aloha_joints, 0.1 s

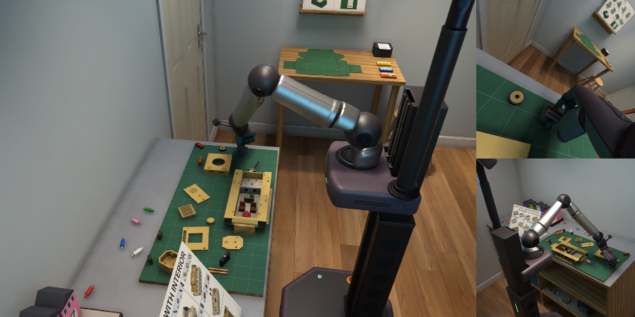R joints 1 66 -35 91 -14 22 95, 491 -321 35, 0 0 -100, -13 -99 0, 13, tips 15 27 124, 15 67 125, 7 44 67, -9 40 60, -21 39 54. Torso joints 799. Base. Camera 291 1112 1010, 12 -81 -58, -99 -15 0
[0.021, 1.145, -0.603, 1.589, -0.242, 0.392, 1.653, 0.13, 0.015, 0.027, 0.124, 0.015, 0.067, 0.125, 0.007, 0.044, 0.067, -0.009, 0.040, 0.060, -0.021, 0.039, 0.054, 0.799, 0.000, 0.000, 0.000]

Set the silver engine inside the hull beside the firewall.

[0.022, 1.133, -0.604, 1.596, -0.247, 0.390, 1.643, 0.00, 0.016, 0.042, 0.120, 0.017, 0.054, 0.121, 0.007, 0.044, 0.064, -0.010, 0.041, 0.058, -0.021, 0.039, 0.052, 0.799, 0.000, 0.000, 0.000]
